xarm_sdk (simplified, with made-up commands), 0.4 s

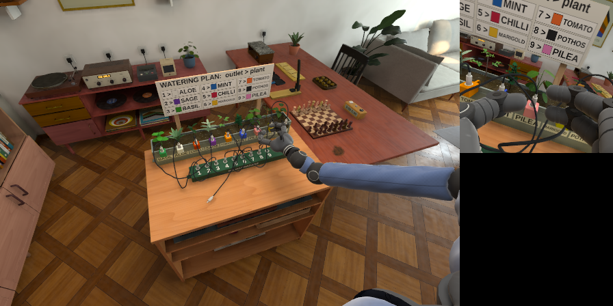R 933 -327 214, 96 27 -11, 28 -93 23, 24, tips 0 -24 158, 15 22 160, -15 23 160. Base. Camera 136 -20 920, 68 -9 -73, -14 -99 0
arm.set_servo_cartesian([933.5, -326.5, 213.9, 116.7, -75.3, 79.6])
arm.set_gripper_position(133)
arm.move_thumb(0.0, -24.2, 158.5)
arm.move_index(15.2, 21.8, 160.2)
arm.move_middle(-15.2, 22.7, 160.0)
base.move(0.0, 0.0, 0.0)

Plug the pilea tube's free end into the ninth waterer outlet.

arm.set_servo_cartesian([838.3, -315.6, 214.1, 114.3, -57.5, 85.6])
arm.set_gripper_position(127)
arm.move_thumb(0.0, -23.0, 158.9)
arm.move_index(15.2, 21.9, 160.1)
arm.move_middle(-15.2, 21.7, 160.0)
